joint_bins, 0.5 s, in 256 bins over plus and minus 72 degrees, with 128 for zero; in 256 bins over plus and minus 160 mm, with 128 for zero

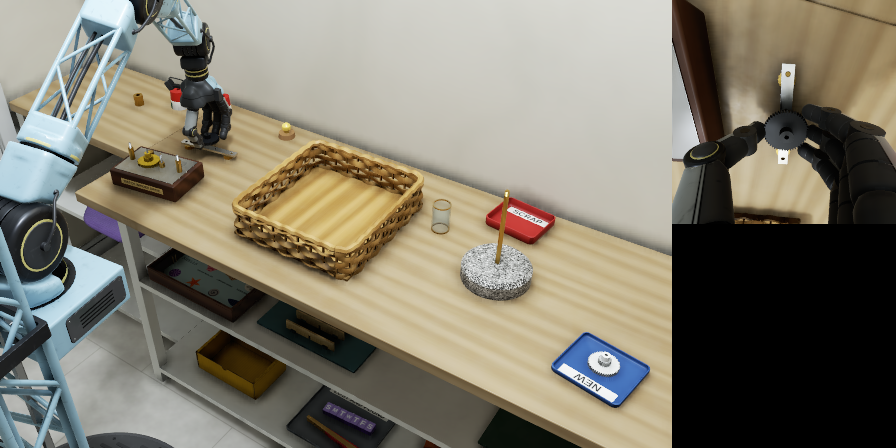R joints -3 50 19 83 -20 49 25, 813 199 857, 2 0 -100, 100 5 2, 52, tips 0 -36 176, 30 32 178, 0 39 178, -30 32 177. Torso joints 468. Base. Camera -546 -991 1887, 69 40 -60, 49 -87 -2

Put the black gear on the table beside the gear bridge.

128 129 128 128 128 127 128 62 128 128 128 128 128 128 128 128 128 128 128 128 128 128 128 128
